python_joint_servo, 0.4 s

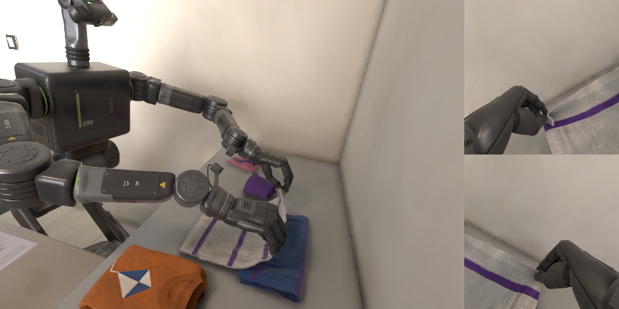R joints 83 25 -84 63 37 -25 58, 760 -88 915, 45 28 -85, 86 15 50, 0, tips 14 38 126, 17 52 126, 4 51 126, -13 47 122, -28 49 110. L joints 80 35 -85 85 13 -52 87, 708 157 906, 51 -9 -85, -85 -14 -50, 0, tips 14 -46 122, 21 -59 126, 4 -51 124, -13 -51 122, -27 -52 109. Torso joints 241. Base. Camera 842 -541 1304, -38 83 -40, 89 45 9
right.servo_j([1.449, 0.431, -1.471, 1.095, 0.645, -0.435, 1.017])
right.gripper.move(0.000)
right.move_thumb(0.014, 0.038, 0.126)
right.move_index(0.017, 0.052, 0.126)
right.move_middle(0.004, 0.051, 0.126)
right.move_ring(-0.013, 0.047, 0.122)
right.move_little(-0.028, 0.049, 0.110)
left.servo_j([1.403, 0.607, -1.487, 1.486, 0.225, -0.915, 1.526])
left.gripper.move(0.000)
left.move_thumb(0.014, -0.046, 0.122)
left.move_index(0.021, -0.059, 0.126)
left.move_middle(0.004, -0.051, 0.124)
left.move_ring(-0.013, -0.051, 0.122)
left.move_little(-0.027, -0.052, 0.109)
torso.move(0.241)
base.move(0.000, 0.000, 0.000)

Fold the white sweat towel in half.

right.servo_j([1.441, 0.421, -1.466, 1.075, 0.634, -0.420, 1.017])
right.move_thumb(0.018, 0.067, 0.113)
right.move_index(0.020, 0.035, 0.119)
right.move_middle(0.005, 0.042, 0.122)
right.move_little(-0.028, 0.050, 0.110)
left.servo_j([1.400, 0.600, -1.486, 1.471, 0.223, -0.905, 1.525])
left.move_thumb(0.017, -0.061, 0.115)
left.move_index(0.020, -0.045, 0.121)
left.move_middle(0.004, -0.050, 0.122)
